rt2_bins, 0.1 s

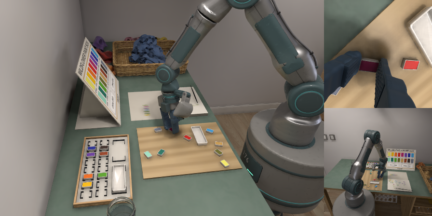R 436 -162 24, -13 21 -97, -52 82 25, 28. Base. Camera 651 634 671, -16 -82 -55, -98 17 4

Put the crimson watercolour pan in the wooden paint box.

0 131 129 135 128 128 131 185 128 128 128
